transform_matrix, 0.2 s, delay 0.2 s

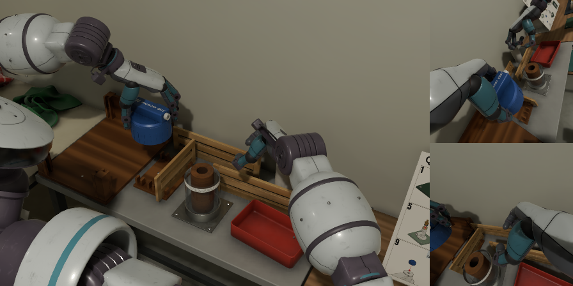R 617 -300 179, 5 70 -71, 100 -6 0, 27, tips 24 25 133, 25 91 135, 9 54 93. L 596 -59 230, 0 0 -100, -66 75 0, 93, tips 22 -3 154, 30 -119 155, 5 -115 155. Camera -311 -594 983, 73 29 -62, 37 -93 0
right matrix: 0.045 0.998 0.046 0.617 0.712 -0.064 0.699 -0.300 0.701 0.001 -0.714 0.179; gripper: 0.027; thumb: 0.024 0.025 0.133; index: 0.025 0.091 0.135; middle: 0.009 0.054 0.093
left matrix: -0.752 -0.659 0.004 0.596 -0.659 0.752 -0.002 -0.059 -0.001 -0.004 -1.000 0.230; gripper: 0.093; thumb: 0.022 -0.003 0.154; index: 0.030 -0.119 0.155; middle: 0.005 -0.115 0.155

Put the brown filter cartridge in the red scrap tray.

right matrix: -0.058 0.996 -0.060 0.575 0.704 0.084 0.706 -0.255 0.708 -0.001 -0.706 0.177; thumb: 0.024 0.025 0.134; middle: 0.009 0.054 0.092
left matrix: -0.752 -0.659 0.004 0.596 -0.659 0.752 -0.003 -0.059 -0.001 -0.004 -1.000 0.231; gripper: 0.078; thumb: 0.025 -0.041 0.151; index: 0.029 -0.103 0.158; middle: 0.006 -0.101 0.154
